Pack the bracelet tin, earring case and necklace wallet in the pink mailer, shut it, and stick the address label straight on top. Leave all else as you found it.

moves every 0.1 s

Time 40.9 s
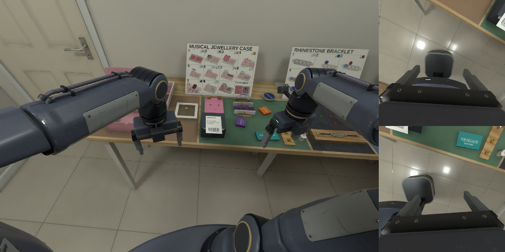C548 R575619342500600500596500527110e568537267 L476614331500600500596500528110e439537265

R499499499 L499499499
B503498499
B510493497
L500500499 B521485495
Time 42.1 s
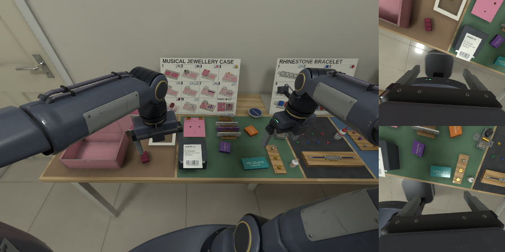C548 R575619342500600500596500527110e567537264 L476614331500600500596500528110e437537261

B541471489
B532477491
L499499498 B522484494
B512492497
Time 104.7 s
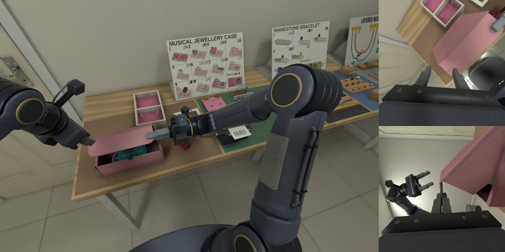C548 R465610338405499469494598517002e552550318 L425596329490590544577534447054e411541226

R500515500533500510500 L527511509491521507500
R500513501529500509500 L526510509491520507500
R500510501524500507500e496506507 L526510509491520507500
R500508501520500506500 L526510509491521507500
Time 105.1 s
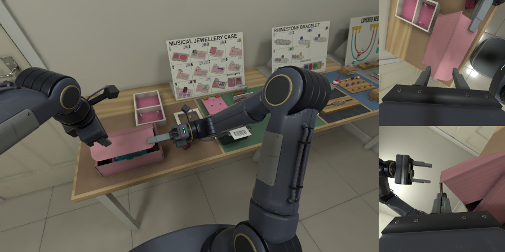C548 R464615339405499468482583552002e551553322 L436601333492594533554532422054e423536236

R500504501512500503500 L526510508491520507500
R500501500505500501500 L524511508491519506500
L516513507494514504500
L508516505497508502500
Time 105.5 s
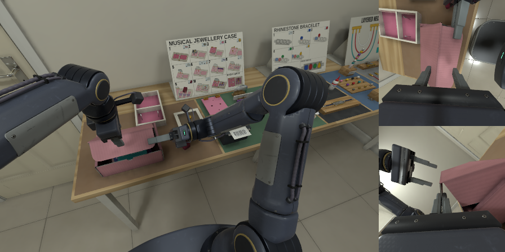C548 R464616339405499468480579558002e551553322 L444606337492597525532526409054e434534246

L502516503499503501500
L500515503
L499514503
L499513502
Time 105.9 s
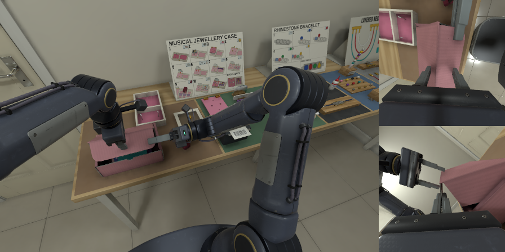C548 R464616339405499468480579558002e551553322 L444613339492597524530525408054e436534250

L499507501
L500502500
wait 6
R499499499501500500512
hold
hold
hold
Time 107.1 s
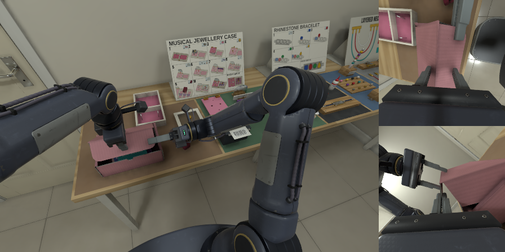C548 R464616339405499468480579558002e551554322 L444614339492597524530526408054e437534251

hold
hold
hold
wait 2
R517500503501496497500
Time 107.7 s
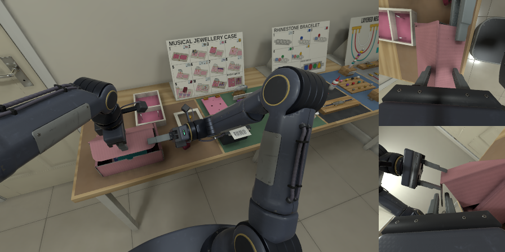C548 R464616339405500468480579558014e551553322 L444614339492597524530525408054e437534251

R533501509503493494500
R535499519509492491500
R526496528516492489500
R512493536523493488500
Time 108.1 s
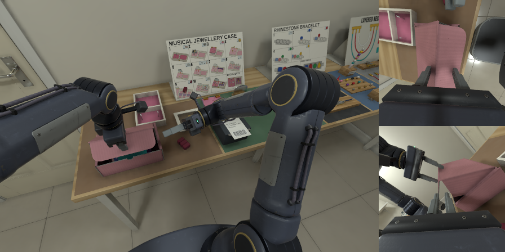C548 R477616349411519459483571569014e553552320 L444614339492597524530525408054e437534251

R500491542528495487500
R493490545531495487500
R490491545531495486500
R482499540529493485500e472501504
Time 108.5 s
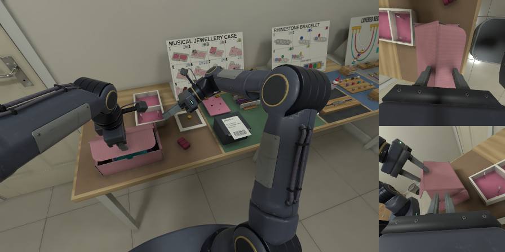C548 R474612368421552468487538592014e548551319 L444614339492597524530525408054e437534251

R471507534527491483500e462505508
R459516528524489481500e452511511
R452523523522487479500e443518512
R448528518520487479500e437524510
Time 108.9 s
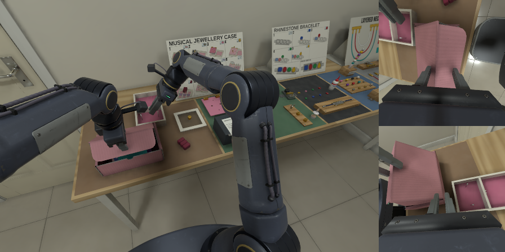C548 R457620379444580478477510597014e529555323 L444614339492597524530525408054e437534251

R448529513518488481500
R452530502512492487500
R459531491507496494500
R467530485503499498500
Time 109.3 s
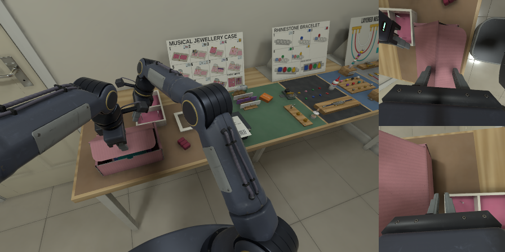C548 R439632379460590486468500595014e509565325 L444614339492597524530525408054e437534251

R473526483
R484515489
hold
R500500499
hold
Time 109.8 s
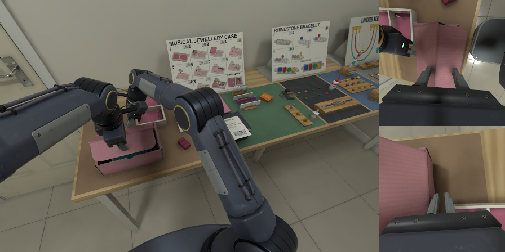C548 R433638376460591487468500595014e504567324 L444614339492597524530525408054e437534251

hold
hold
hold
R501499500
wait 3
R501500496
R502500493
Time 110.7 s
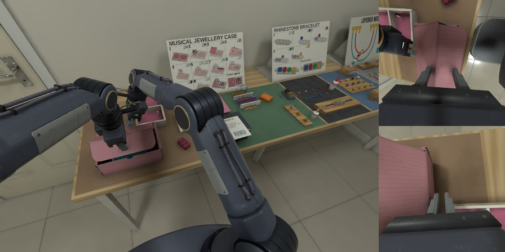C548 R433638376460591487468500595014e504567324 L444614339492597524530525408054e437534251

R502499492 L500503501504500501500
R502499493 L499506503507500502500
R501499494 L499507504508500503500
L499508505508500503500
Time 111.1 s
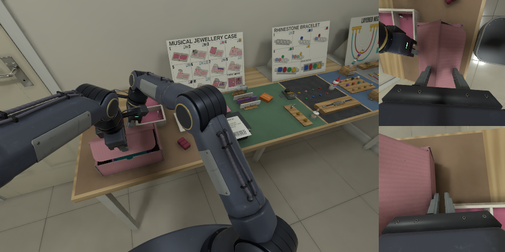C548 R434638374460591487468499595013e505565322 L444616340490595530530532410054e436534249

L500508505509499503500e506499497
L500507504508499502500e506499497
L500506504505500501500
L500506504
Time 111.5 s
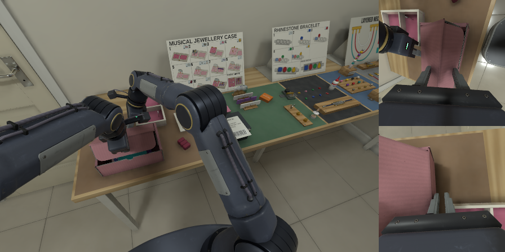C548 R434638374460591487468499595013e505565322 L444619341487591539529541413054e438533248

L499506505
L499506505
L499507503
L500509500
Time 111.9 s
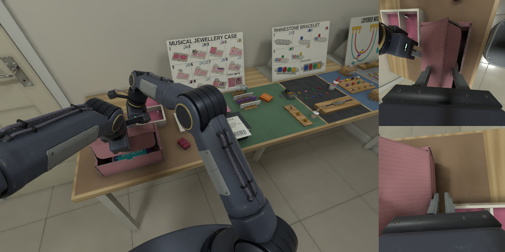C548 R434638374460591487468499595013e505565322 L443622343487591539529541414054e439533250

L501509499
L501510498
L501509498498500499500
L501508498496500499500
